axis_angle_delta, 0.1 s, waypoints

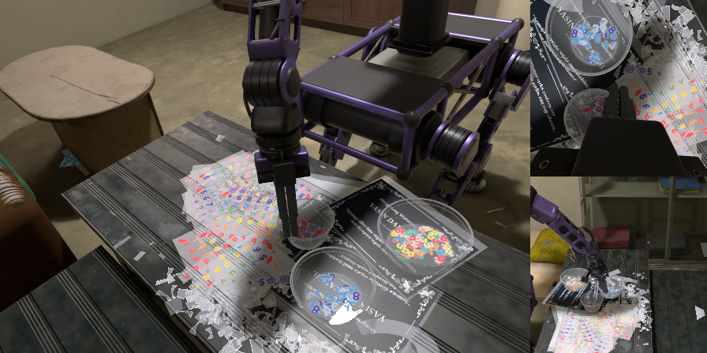R 640 125 87, 19 21 -96, 76 -65 1, 1. Camera 939 436 568, -49 -59 -64, -69 71 -12

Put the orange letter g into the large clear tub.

position: -5.4 5.9 0.3; rotation: 0.48 0.84 -0.25 0.5; gripper: 0.0
